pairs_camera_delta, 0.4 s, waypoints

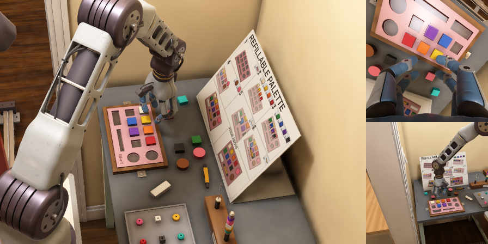R -79 -30 1812, -15 67 73, -66 -62 43, 36, tips 18 -26 147, 18 26 146, -18 26 146, -18 -26 147. Base. Camera 1401, 6 -67 -74

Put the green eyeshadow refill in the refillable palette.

position x=+79 y=+23 z=-6 rotation rx=+4.2 ry=-17.9 rz=-23.7 thumb thumb_x=+0 thumb_y=+0 thumb_z=+0 index index_x=+0 index_y=+0 index_z=+0 middle middle_x=+0 middle_y=+0 middle_z=+0 ring ring_x=+0 ring_y=+0 ring_z=+0 | base forward=+0 left=+0 turn_left=+0.0
